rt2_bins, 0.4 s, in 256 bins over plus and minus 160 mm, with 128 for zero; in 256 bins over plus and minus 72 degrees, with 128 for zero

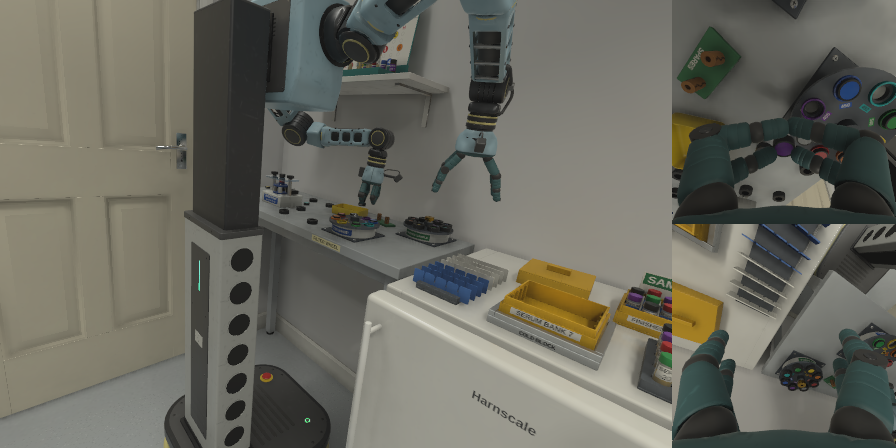R 276 -416 1051, 14 9 -99, -51 86 1, 112, tips 19 -66 131, 19 66 131, -19 66 131, -19 -66 131. L 363 -59 924, -4 7 -100, -85 -52 0, 0, tips 19 9 105, 19 -3 102, -19 -15 110, -19 15 110. Base. Camera -471 -755 1130, 69 68 -25, 72 -68 11

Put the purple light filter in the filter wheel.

0 128 128 128 128 128 128 0 128 128 128 128 128 128 128 128 128 128 128 128 122 109 114 128 128 136 255 128 126 127 128 130 126 128 130 126 128 126 127 128 128 128
